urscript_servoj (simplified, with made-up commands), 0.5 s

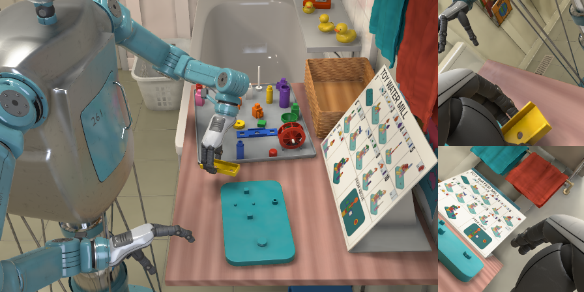R joints 46 74 -118 131 -79 -59 124, 310 -205 99, 60 30 -74, 66 34 67, 96, tips 15 -12 123, 21 106 124, 4 106 125. L joints 28 39 -39 110 77 -83 -58, 342 143 76, 0 1 -100, 23 97 1, 33, tips 15 -23 124, 21 -70 125, 4 -70 125. Torso joints 396. Base. Camera 578 -925 930, -16 79 -59, 98 18 -4
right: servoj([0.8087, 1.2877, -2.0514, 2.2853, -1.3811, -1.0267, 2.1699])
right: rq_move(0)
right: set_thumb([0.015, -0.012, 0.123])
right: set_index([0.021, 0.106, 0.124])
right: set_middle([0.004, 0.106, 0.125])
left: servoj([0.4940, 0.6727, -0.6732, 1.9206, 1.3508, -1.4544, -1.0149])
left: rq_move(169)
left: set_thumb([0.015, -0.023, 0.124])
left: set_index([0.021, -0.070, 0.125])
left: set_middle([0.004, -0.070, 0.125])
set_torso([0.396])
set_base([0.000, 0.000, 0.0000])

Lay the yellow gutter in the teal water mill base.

left: servoj([0.5534, 0.3945, -0.7501, 1.7560, 0.9786, -1.2854, -0.5845])
left: rq_move(208)
left: set_thumb([0.016, -0.040, 0.120])
left: set_index([0.020, -0.060, 0.123])
left: set_middle([0.004, -0.063, 0.123])
